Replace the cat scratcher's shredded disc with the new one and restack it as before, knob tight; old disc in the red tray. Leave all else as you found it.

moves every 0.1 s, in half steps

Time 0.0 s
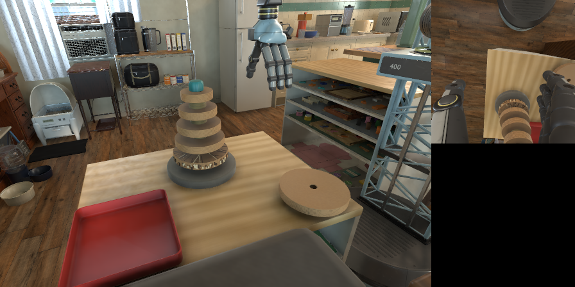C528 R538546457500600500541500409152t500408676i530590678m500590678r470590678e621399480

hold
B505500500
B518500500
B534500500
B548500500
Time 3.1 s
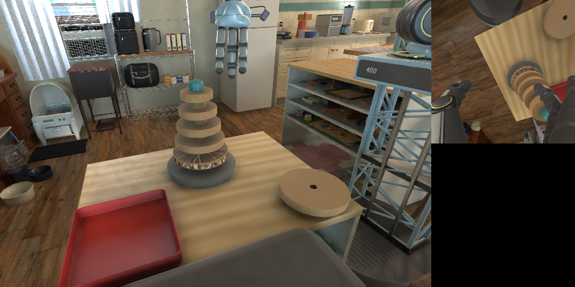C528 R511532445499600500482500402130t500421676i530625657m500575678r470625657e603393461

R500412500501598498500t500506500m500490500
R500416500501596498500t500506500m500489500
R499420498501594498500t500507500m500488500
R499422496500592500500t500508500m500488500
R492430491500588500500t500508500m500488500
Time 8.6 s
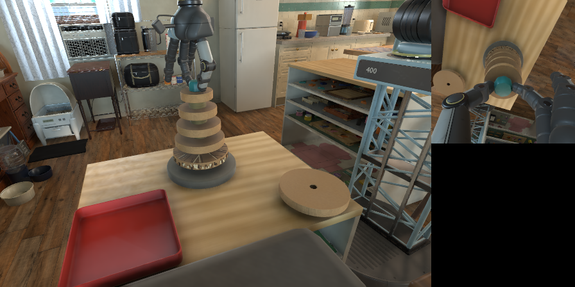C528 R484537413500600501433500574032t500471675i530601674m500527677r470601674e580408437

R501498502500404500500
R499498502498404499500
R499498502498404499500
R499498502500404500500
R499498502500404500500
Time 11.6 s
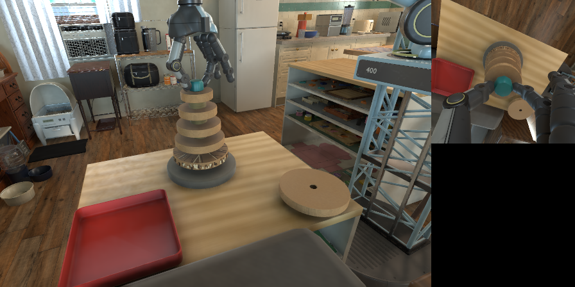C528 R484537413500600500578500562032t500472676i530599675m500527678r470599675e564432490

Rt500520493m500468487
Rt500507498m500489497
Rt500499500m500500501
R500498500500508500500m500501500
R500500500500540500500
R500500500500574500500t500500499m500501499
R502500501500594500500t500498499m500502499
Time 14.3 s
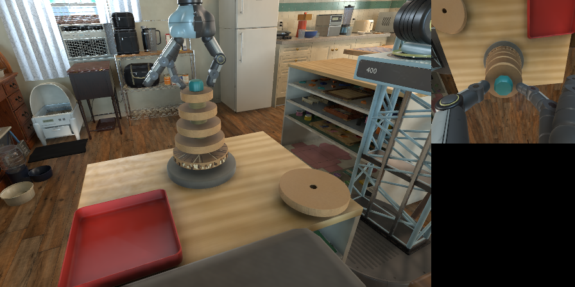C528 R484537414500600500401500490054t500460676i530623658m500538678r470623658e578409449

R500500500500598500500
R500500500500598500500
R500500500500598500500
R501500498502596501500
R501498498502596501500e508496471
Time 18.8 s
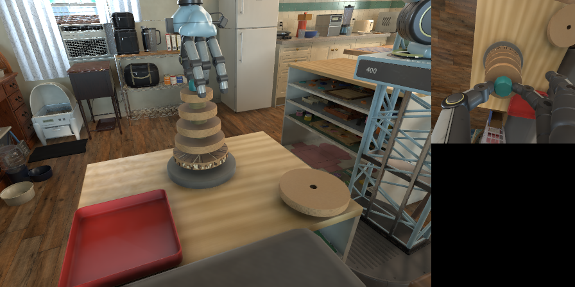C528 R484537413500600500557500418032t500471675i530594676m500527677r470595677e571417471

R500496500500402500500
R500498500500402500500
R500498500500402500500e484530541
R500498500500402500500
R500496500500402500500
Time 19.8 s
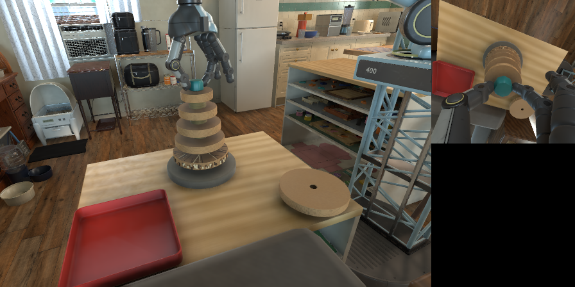C528 R484537413500600500578500562032t500471675i530594676m500527677r470595677e564432490

R500498500500488500500
hold
hold
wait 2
R502496501t500513496m500479493
Rt500499500m500499500
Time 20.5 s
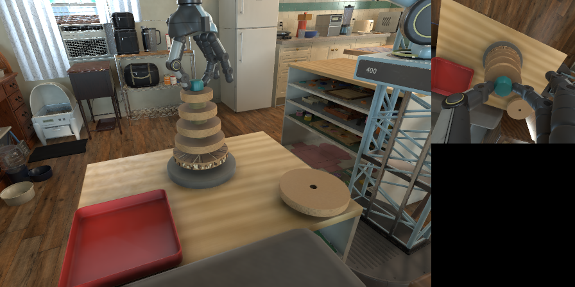C528 R484537413500600500577500563033t500470675i530594676m500527677r470595677e564432490

Rm500501500
R500498500500506500500
R500500500500538500500t500500499
R500500500500574500500m500500499
R502500501500594500500t500496500i500502499m500504500r500502499
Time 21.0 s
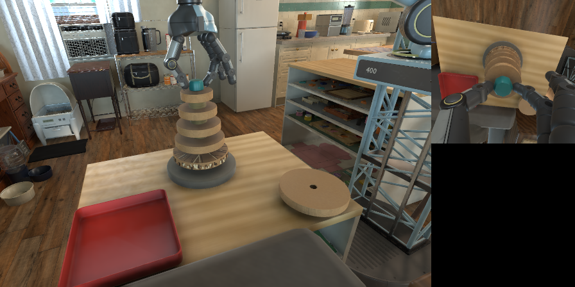C528 R484537414500600500594500534037t500468675i530594676m500529677r470595677e565429487

R500498500500596500500t500491500i500515492m500509500r500516491
R500500500500596500500t500492501i500520489r500520488e515470469
R499498502502598501500i500517490r500520488
R501500502502598501500i500514490r500514490
R500498500500596500500t500499500i500512491r500510492
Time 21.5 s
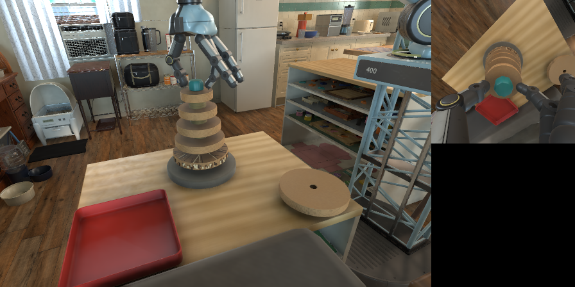C528 R484537414500600500588500452054t500460676i530617663m500538678r470619662e569421478

R500500500500596500500r500506495e514476467
R500500500500596500500i500505496r500505496
R500500500502596501500i500502498r500505496
R501498498502596501500i500501499r500504496
R500498500500596500500
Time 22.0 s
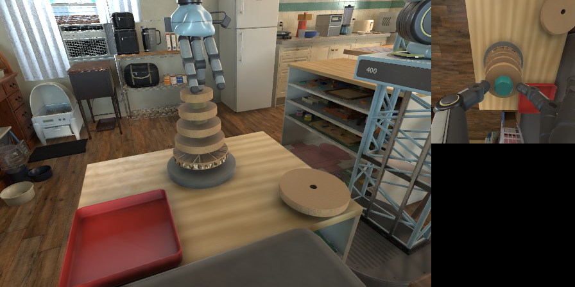C528 R484537413500600500522500402054t500460676i530624657m500538678r470622659e572415468

R502500501500596500500r500503497e511484468
R500500500500596500500r500504496
R501500498500596500500
R500498500500596500500r500505496
R502498501502596501500
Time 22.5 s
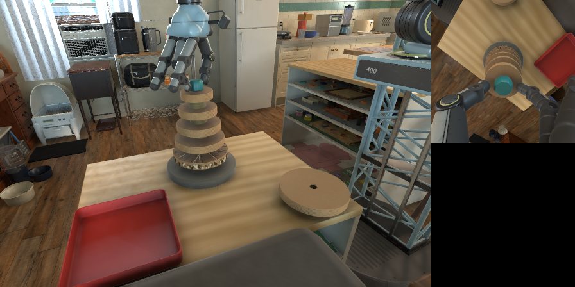C528 R484536413500600500441500419054t500460676i530625657m500538678r470624658e575411459

R500500500502596501500r500503497
R501500498500596500500
R500498500500596500500e508492471
R502498501500596500500
R500500500500596500500
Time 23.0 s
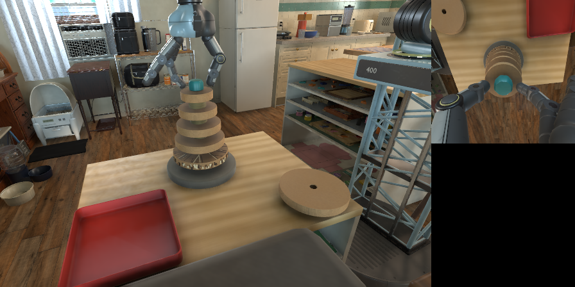C528 R484537414500600500400500490054t500460676i530625657m500538678r470625656e578409450

R500500500500596500500
R500500500502596501500
R500500500502596501500
R501500498500596500500
R500498500500596500500
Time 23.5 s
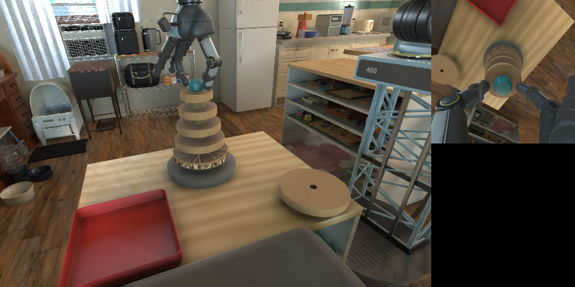C528 R484537413500600500427500568054t500460676i530625657m500538678r470625656e580408440

R499500502500596500500e506500471
R500500500502596501500
R501500498500596500500
R501498498500590500500
R500500500500558500500
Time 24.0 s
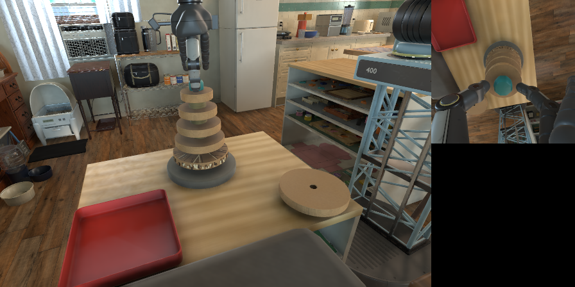C528 R484536413500600500500500600054t500460676i530625657m500538678r470625656e582407432

R499502502502524501500
hold
hold
hold
Rt500503500m500497500
Rt500507500m500494500
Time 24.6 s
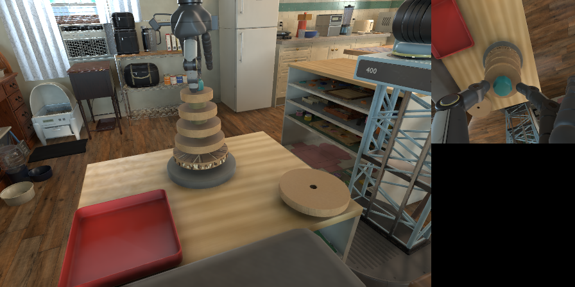C528 R484537414500600500504500600052t500461676i530625657m500537678r470625656e582407431

Rt500510500m500491500
Rt500511500m500489500
Rt500506499i500498502m500491499r500497502
Rt500514496i500493506m500479493r500493506
Rt500523491i500493506m500466485r500493506
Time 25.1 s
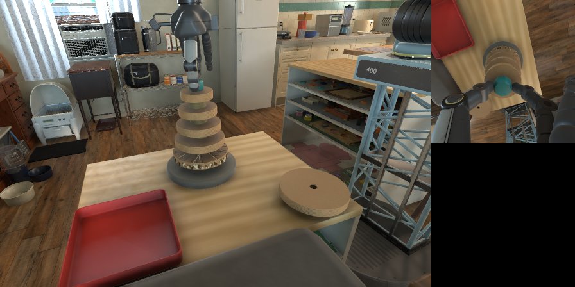C528 R484537413500600500504500600034t500470676i530621660m500527677r470621660e582407431

Rt500526490i500492506m500463483r500492506
R500498500500480500500t500528489i500492506m500462482r500492506
R500498500500444500500t500522492i500492506m500469487r500492506
R500498500500414500500t500516495i500492505m500477492r500492505e491498537
R502498501500404500500t500519494i500492505m500473490r500492505
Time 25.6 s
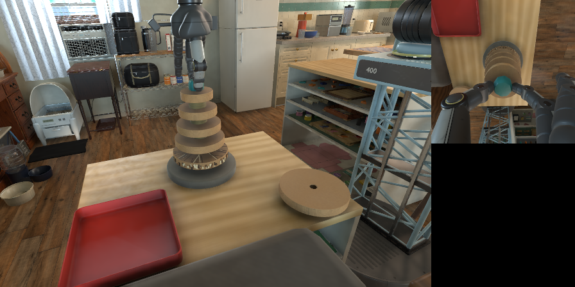C528 R484537413500600501463499593033t500470675i530609669m500527677r470609669e581407434

R501498502498404499500t500522493i500492505m500469488r500492505
R502498501498404499500t500525491i500492505m500465485r500492505
R500498500500404500500t500527489i500492504m500461482r500492504
R499498502500404500500i500495502r500493504
R499498502500404500500i500497501r500494503
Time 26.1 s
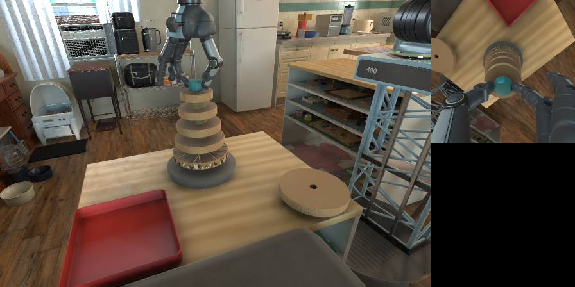C528 R484537413500600500406500535032t500471675i530598675m500526677r470598675e579408443

R499498502498404499500i500496502
R499498502500404500500e490508541
R499498502501404498500
R499498502501404498500
R499498502498404499500
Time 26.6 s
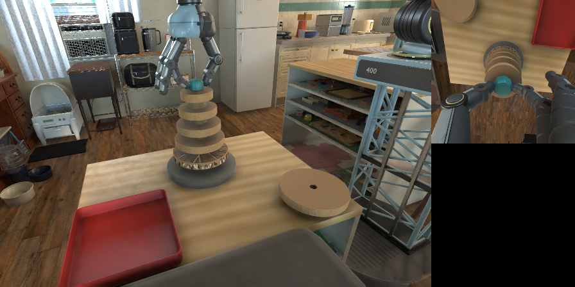C528 R484537413500600500412500453032t500471675i530595677m500526677r470595676e577410452

R499498502498404499500
R499498502500404500500
R499498502500404500500
R499498502500404500500e488514542
R499498502500404500500
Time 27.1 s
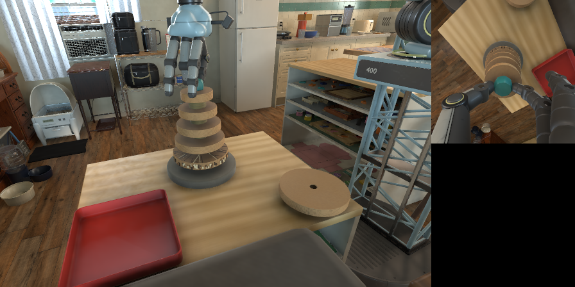C528 R484537413500600500477500403032t500471675i530595677m500527677r470595676e575412461

R499498502500404500500
R499498502500404500500
R498498499501404498500
R498496499500404500500e484524539
R500498500500402500500
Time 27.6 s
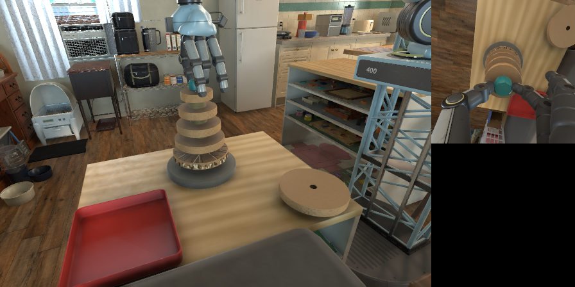C528 R484537413500600500557500418032t500471675i530595677m500527677r470595676e571417471

R500498500500402500500
R498498499500404500500
R500496500500404500500
R500496500500404500500e486528540
R500498500500404500500
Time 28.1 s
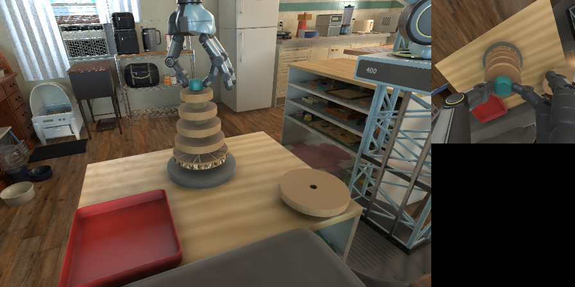C528 R484536413501600500599500489032t500471675i530595677m500527677r470595676e568423481

R500498500499404502500
R500496500499404502500
R500496500500404500500
R500498500500424500500e485530529
R500498500500460500500
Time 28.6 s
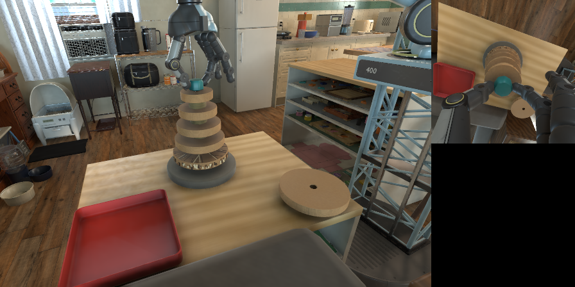C528 R484536413500600500580500560032t500471675i530595677m500527677r470595676e564431489

hold
hold
R500496500t500520493m500470488
Rt500507498m500489497
Rt500499500m500500501
R499498502498506499500m500501500
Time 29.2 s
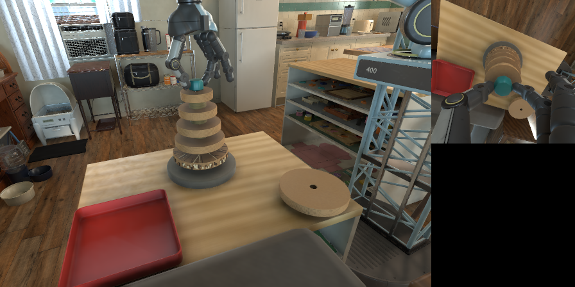C528 R484536413500600501580500561036t500470675i530595677m500529678r470595676e564432490

R499500502498536499500t500499500
R500500500500570500500m500500499
R502500499500590500500t500497500m500502500
R502498499502594501500t500493500i500510495m500507500r500510495
R499500502500594500500t500490500i500517491m500509500r500517491e516472467
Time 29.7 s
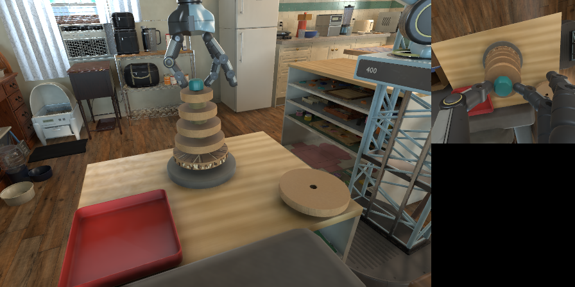C528 R484536414500600500600500501044t500465676i530599675m500533678r470600674e567426484

R498500499500594500500t500493500i500521487m500507500r500517490
R500500500500594500500t500497500i500519487m500503500r500515490
R500498500502594501500r500511491
R502498501502594501500i500508493r500511491e512474466
R500500500500594500500i500504496
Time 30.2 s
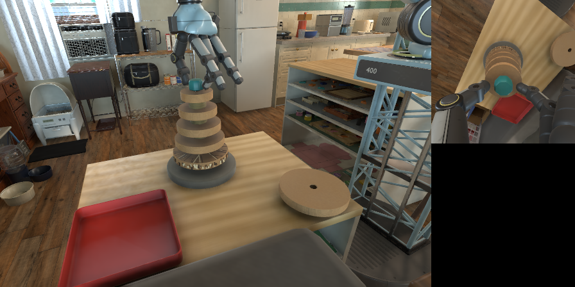C528 R484536413500600500568500427054t500460675i530621660m500538678r470621660e570419474

R499500502500594500500i500503497
R500500500500592500500r500502498
R501498498500592500500
R502498501500594500500i500505496
R499500502500594500500
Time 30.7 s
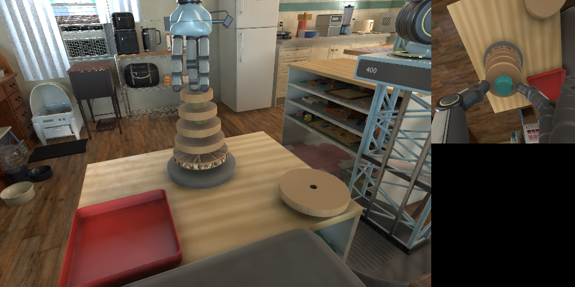C528 R484536414500600499492499400054t500460675i530623659m500538678r470624657e573413465

R500500500500594500500e510488465
R500500500501594498500i500501499
R500498500500594500500
R501498498502592501500
R502500499502592501500
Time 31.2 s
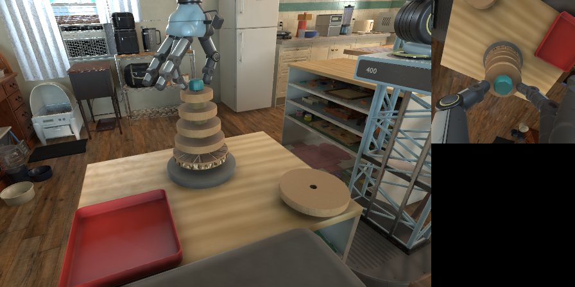C528 R484536413500600500422500438054t500460675i530625657m500538678r470625657e576410456

R500500500500592500500
R499500502500594500500e508494473
R499500502500594500500
R500500500500594500500
R501498498500592500500
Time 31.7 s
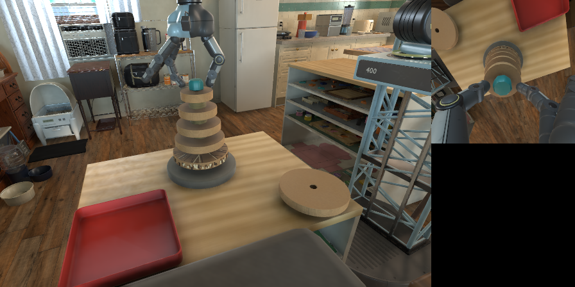C528 R484536414500600500401500516054t500460675i530625657m500538678r470625657e578409447

R501498498500592500500
R500500500500594500500
R501500502501594498500
R502500501501594498500
R500500500502592501500
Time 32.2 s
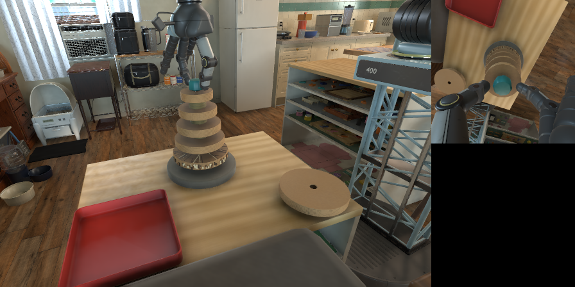C528 R484536414500600499444501583054t500460675i530625657m500538678r470625657e580408439

R500500500502592501500e506498471
R500500500500588500500
R500500500500558500500
hold
hold
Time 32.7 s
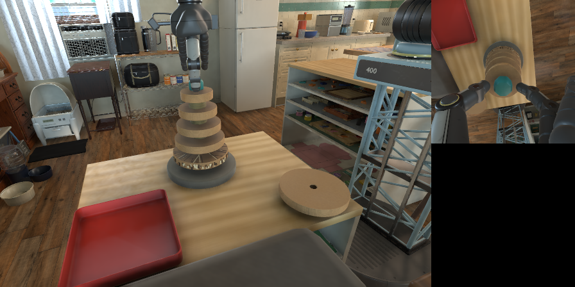C528 R484536413500600500491500600054t500460675i530625657m500538678r470625657e582407433

hold
R500500500t500501500m500499500
R501500496t500505500m500495500
R501500496t500508500m500492500
Rt500511500m500489500
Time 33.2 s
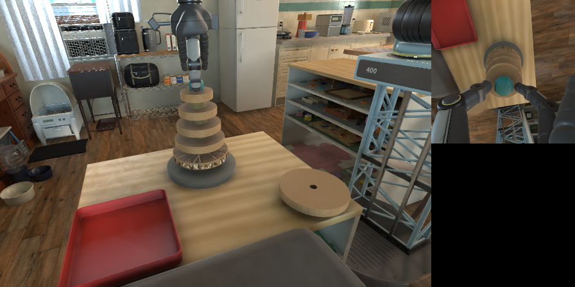C528 R484536413500600500491500600044t500465676i530625657m500532678r470625657e582407433

Rt500502500m500497500
Rt500510498i500496503m500484496r500496504
Rt500518494i500493506m500471489r500493506
R501500498500494500500t500525490i500493506m500461482r500493506
R501500498500462500500i500492506r500492506
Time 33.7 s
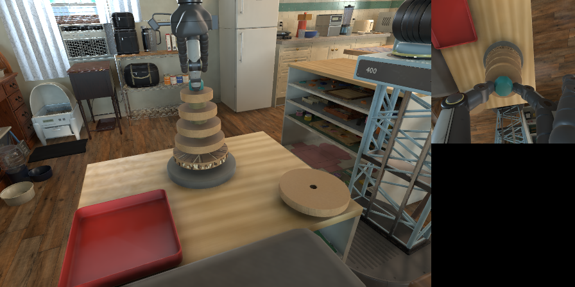C528 R484536413500600500487500599032t500472675i530618663m500527677r470618662e582407433

R501498498500426500500t500526490i500492506m500460482r500492506
R500498500500404500500t500525491i500492506r500492506
R500498500498400499500i500492505r500492505
R501498498498400499500i500492505r500492505
R501498498500400500500i500492505r500492505e490504541
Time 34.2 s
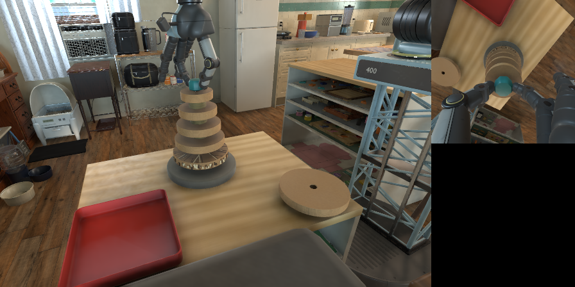C528 R484536413500600500418500558032t500472675i530606671m500527677r470606671e580408440

R501498498500400500500i500492504r500492505
R498498499498400499500
R498498499498402499500
R499498498498402499500i500495502
R499498498500400500500
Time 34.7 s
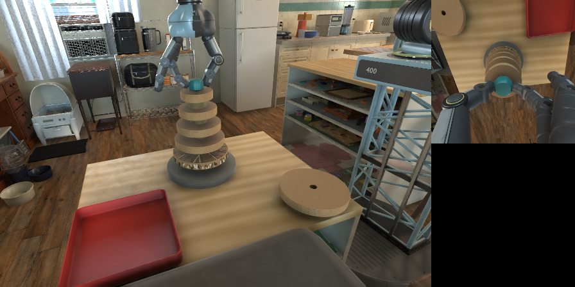C528 R484536413500600500403500475032t500471675i530597675m500527677r470600675e578409449

R499500498500400500500
R501500498498400499500e490510543
R499500498498402499500
R499498498498402499500
R499498498499400502500
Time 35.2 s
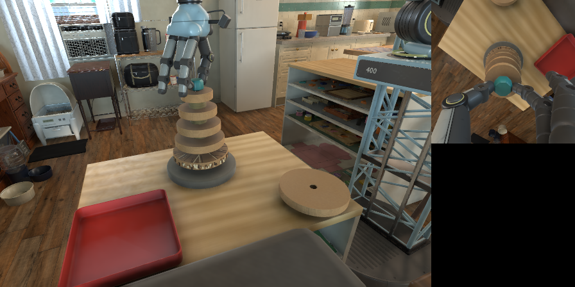C528 R484536413500600500457500410032t500471675i530595676m500526677r470600675e575411459

R499500498498400499500
R499500498498400499500e485518544
R499500498500400500500
R499500498499400502500
R499500496498402499500
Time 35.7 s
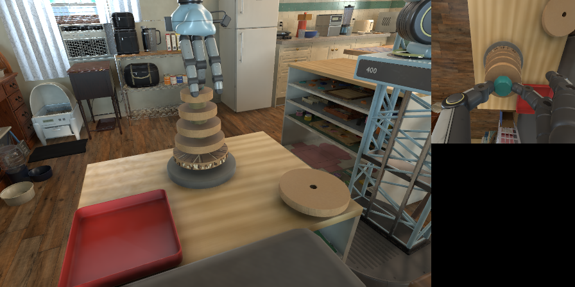C528 R484536413500600500542500409032t500471675i530595676m500526677r470599675e572415468

R499500496498402499500e483528545
R499500496498400499500
R499500496500400500500
R499500496500400500500
R499500496498400499500
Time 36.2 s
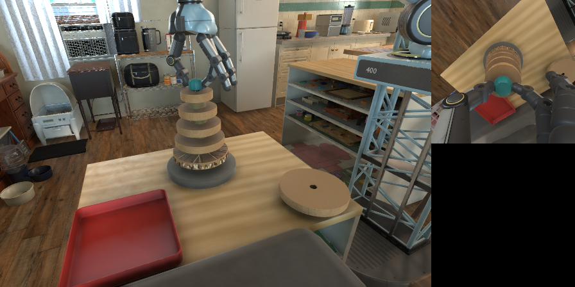C528 R484536413500600500596500473032t500471675i530595676m500526677r470599675e569422479

R499500496498400499500e482536541
R499500496498400499500
R500500494500400500500
R500500494500408500500
R500500494500440500500
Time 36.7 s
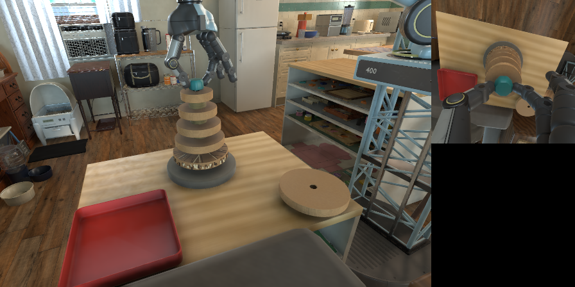C528 R484536413500600500585500553032t500472675i530595676m500527678r470599675e565430488

hold
R501500496500496500500m500461482
hold
Rt500524491m500462483
R501498496t500512496m500480493
Rt500501500m500499500
Rt500499500m500501500
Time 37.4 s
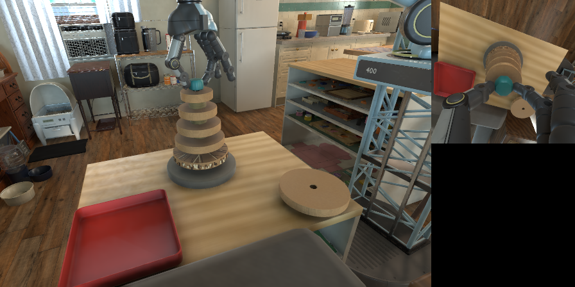C528 R484536413500600500582500558035t500471675i530595676m500529678r470599675e564431489

hold
R502502499498522499500t500499500e501498498
R502502501500556500500t500499500m500499500
R502502501500584500500t500495500i500502499m500503500r500502499
R501498498500596500500t500490500i500515492m500508500r500513492
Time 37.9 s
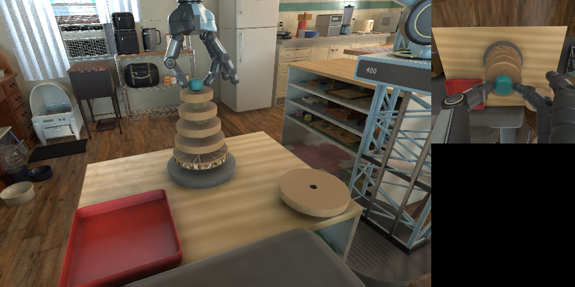C528 R484536413500600500598500520040t500468676i530596676m500532678r470600674e566428486

R500500500500596500500t500488500i500517491m500508500r500519488e511472468
R499500502500596500500t500493500i500516490m500505500r500518488
R500500500500596500500t500498500i500515489r500511491
R501498498500596500500i500513490r500507494
R500498500501594498500
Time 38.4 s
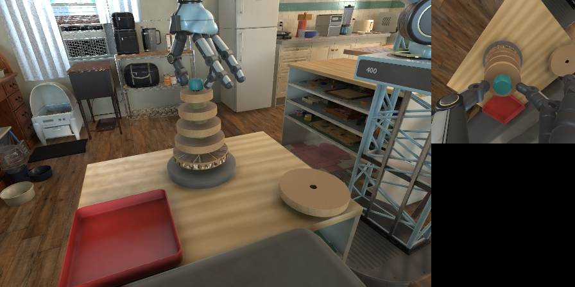C528 R484536413500600500580500440054t500460676i530621660m500538678r470619662e569420477

R499500502501594498500i500505496r500507494
R500500500502596501500r500505496e512480466
R502500499502596501500r500504496
R502498501500594500500i500501499
R500498500500594500500
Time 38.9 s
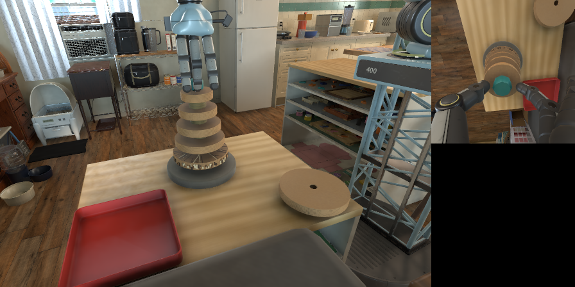C528 R484536413500600500509500400054t500460676i530624657m500538678r470624657e572415467

R500500500500594500500
R500500500500596500500
R499500502500596500500
R500498500500594500500
R501500498500594500500
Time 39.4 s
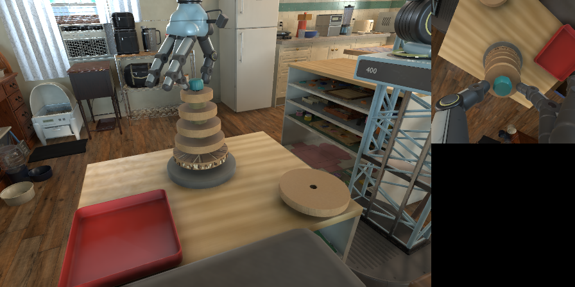C528 R484536413500600499432500426054t500460676i530625657m500538678r470625657e576411457

R500500500502594501500e508492467
R500498500502596499500
R500498500500596500500
R501500498500596500500
R502500501500594500500
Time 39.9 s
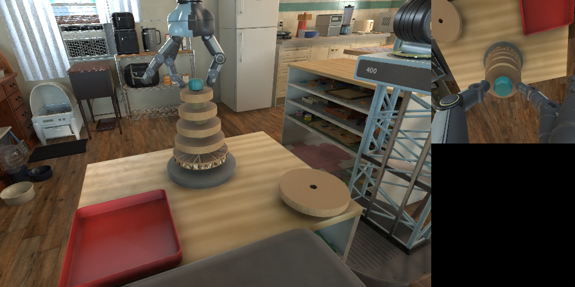C528 R484536413500600500400500502054t500460676i530625657m500538678r470625657e578409449

R500500500500594500500
R500500500500594500500
R501500498500594500500
R500500500502594501500e506498471
R500500500502596501500
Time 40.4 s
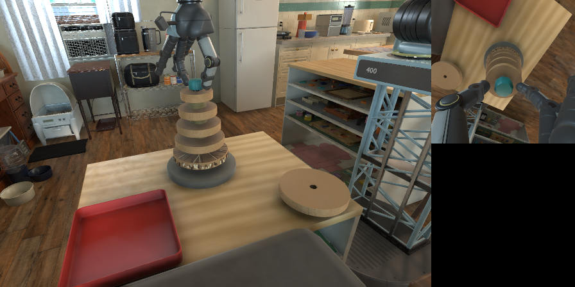C528 R484536413500600500434500575054t500460676i530625657m500538678r470625657e580407440

R500500500500596500500
R501498498500576500500
R500500500501538498500
R499500502500510500500
R499500502500500500500
